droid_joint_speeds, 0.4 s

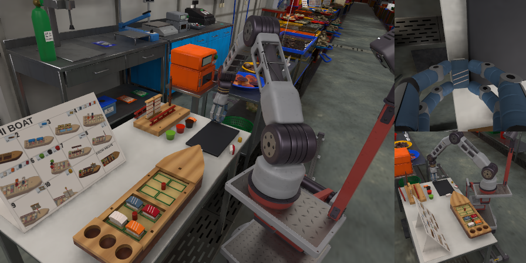R joints 121 47 91 5 46 -140, -13 -525 846, 10 3 -99, 96 27 10, 22, tips 18 -19 146, 18 19 146, -18 19 147, -18 -18 147. Torso joints 413. Base. Camera 956 265 1507, -62 -59 -52, -73 68 10

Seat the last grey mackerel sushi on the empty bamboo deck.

[-0.05, -0.27, 0.16, 0.00, 0.11, 0.06, 0.95, 0.000, 0.003, -0.003, 0.000, -0.001, -0.002, 0.000, -0.001, -0.003, 0.000, 0.000, 0.000, 0.000, 0.000, 0.000, 0.000]
